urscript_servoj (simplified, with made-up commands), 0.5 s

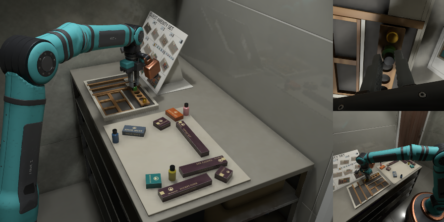R joints -48 18 88 0 75 108, 575 569 65, 0 0 -100, 87 49 0, 20. Camera 311 -718 744, 26 81 -53, 95 -31 1
servoj([-0.8359, 0.3075, 1.5290, 0.0026, 1.3037, 1.8922])
rq_move(208)

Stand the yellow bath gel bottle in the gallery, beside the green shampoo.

servoj([-0.8249, 0.2836, 1.5077, 0.0028, 1.3501, 1.8899])
